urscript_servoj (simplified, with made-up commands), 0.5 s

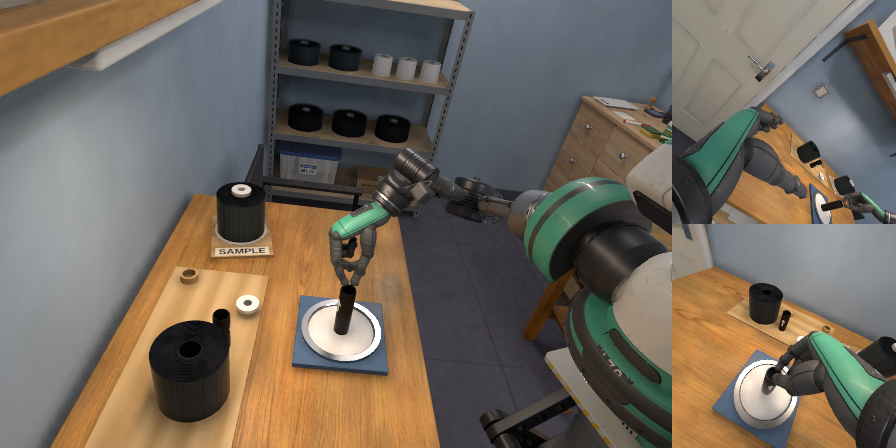R joints 13 66 16 133 -109 81 -129, 445 -265 139, 4 36 -93, 99 -14 -1, 0, tips 18 38 125, 21 55 125, 5 30 97, -10 40 66, -22 39 59. L joints 12 29 46 129 92 -81 64, 418 304 268, 26 -96 -11, -96 -27 10, 96, tips 15 12 123, 21 -106 124, 4 -106 125, -13 -107 122, -28 -104 102. Torso joints 209. Base. Camera 663 275 639, -26 -79 -56, -97 23 12
right: servoj([0.2183, 1.1456, 0.2857, 2.3250, -1.9090, 1.4145, -2.2472])
right: rq_move(255)
right: set_thumb([0.018, 0.038, 0.125])
right: set_index([0.021, 0.055, 0.125])
right: set_middle([0.005, 0.030, 0.097])
right: set_ring([-0.010, 0.040, 0.066])
right: set_little([-0.022, 0.039, 0.059])
left: servoj([0.2109, 0.5035, 0.8080, 2.2588, 1.6129, -1.4153, 1.1091])
left: rq_move(0)
left: set_thumb([0.015, 0.012, 0.123])
left: set_index([0.021, -0.106, 0.124])
left: set_middle([0.004, -0.106, 0.125])
left: set_ring([-0.013, -0.107, 0.122])
left: set_little([-0.028, -0.104, 0.102])
set_torso([0.209])
set_base([0.000, 0.000, 0.0000])

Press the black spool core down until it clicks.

right: servoj([0.1730, 1.1216, 0.2847, 2.3260, -1.9469, 1.3899, -2.2634])
right: set_thumb([0.016, 0.039, 0.124])
right: set_middle([0.006, 0.027, 0.084])
right: set_little([-0.021, 0.039, 0.059])
left: servoj([0.2127, 0.5053, 0.8024, 2.2560, 1.6096, -1.4128, 1.1092])
set_base([0.000, 0.000, 0.0001])
